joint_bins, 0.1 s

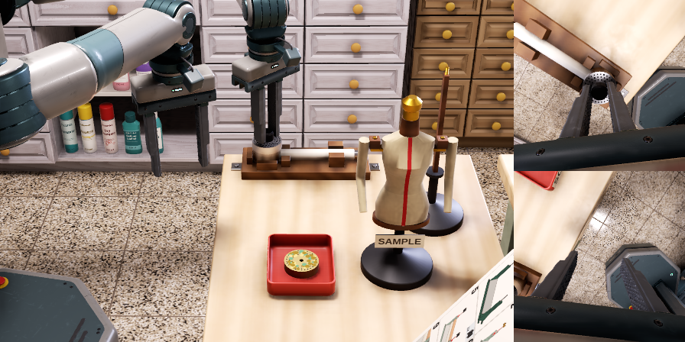R joints 109 33 -99 109 -75 86 -48, 554 -128 146, 0 0 -100, -84 -54 0, 70. L joints 93 24 -89 88 93 -93 -153, 656 101 83, 0 0 -100, -59 -81 0, 24. Torso joints 567. Camera 958 -1268 924, -19 81 -55, 98 22 -2

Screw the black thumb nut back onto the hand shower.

128 128 128 128 128 128 128 140 128 128 128 128 128 128 128 69 128
